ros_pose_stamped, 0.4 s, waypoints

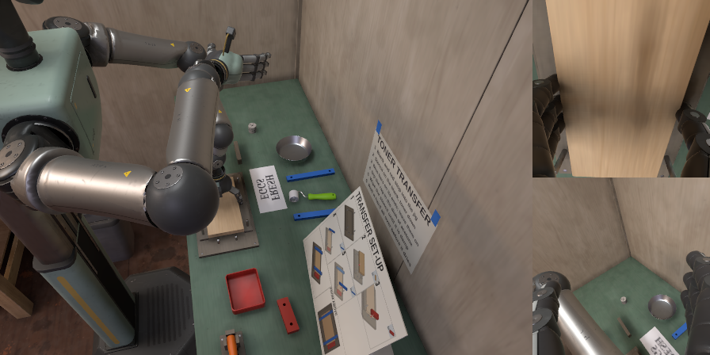R 504 110 576, 45 85 -29, 84 -51 -17, 126, tips 0 -75 145, 23 74 147, 0 74 147, -23 74 147. L 396 61 45, -1 -1 -100, 100 0 -1, 114, tips 0 66 146, 23 -65 147, 0 -65 147, -23 -65 147. Base. Camera 397 -788 1108, 12 66 -74, 98 -21 -2
right_pose: {position: {x: 0.5042, y: 0.1098, z: 0.5757}, orientation: {x: -0.723, y: -0.350, z: -0.480, w: 0.352}}
right_gripper: {position: 0.1261}
right_thumb: {thumb_x: 0.0000, thumb_y: -0.0753, thumb_z: 0.1451}
right_index: {index_x: 0.0230, index_y: 0.0736, index_z: 0.1467}
right_middle: {middle_x: 0.0000, middle_y: 0.0736, middle_z: 0.1467}
right_ring: {ring_x: -0.0230, ring_y: 0.0736, ring_z: 0.1467}
left_pose: {position: {x: 0.3957, y: 0.0608, z: 0.0455}, orientation: {x: -0.707, y: -0.707, z: 0.005, w: 0.001}}
left_gripper: {position: 0.1139}
left_thumb: {thumb_x: 0.0000, thumb_y: 0.0662, thumb_z: 0.1462}
left_index: {index_x: 0.0230, index_y: -0.0654, index_z: 0.1472}
left_middle: {middle_x: 0.0000, middle_y: -0.0654, middle_z: 0.1472}
left_ring: {ring_x: -0.0230, ring_y: -0.0654, ring_z: 0.1472}
base: {forward: 0.0000, left: 0.0000, turn_left: 0.000}

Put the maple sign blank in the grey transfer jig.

right_pose: {position: {x: 0.5043, y: 0.1098, z: 0.5757}, orientation: {x: -0.723, y: -0.351, z: -0.480, w: 0.352}}
left_pose: {position: {x: 0.3955, y: 0.0638, z: 0.0375}, orientation: {x: -0.707, y: -0.707, z: 0.005, w: 0.001}}
left_gripper: {position: 0.0994}
left_thumb: {thumb_x: 0.0000, thumb_y: 0.0318, thumb_z: 0.1482}
left_index: {index_x: 0.0230, index_y: -0.0458, index_z: 0.1499}
left_middle: {middle_x: 0.0000, middle_y: -0.0458, middle_z: 0.1499}
left_ring: {ring_x: -0.0230, ring_y: -0.0457, ring_z: 0.1499}
